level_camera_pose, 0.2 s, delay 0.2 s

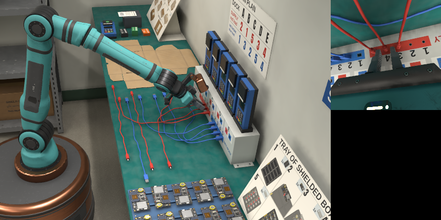R 192 1038 1530, 73 66 16, -22 0 98, 23. Base. Camera 1098, 2 57 82, 100 -3 0
R548760633573566516478500598023 B500500500

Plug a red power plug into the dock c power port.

R541754638567566534455500589026
